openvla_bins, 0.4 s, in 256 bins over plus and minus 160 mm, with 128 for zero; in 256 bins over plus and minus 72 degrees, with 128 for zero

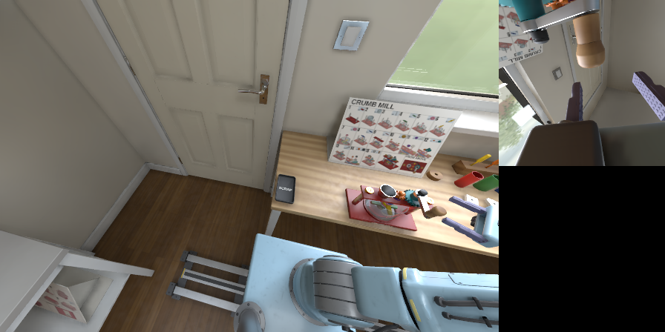R 572 100 460, -72 -50 48, -68 64 -36, 68. Base. Camera 661, 0 -60 -80

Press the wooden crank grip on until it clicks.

130 133 121 146 145 118 241 128 128 128
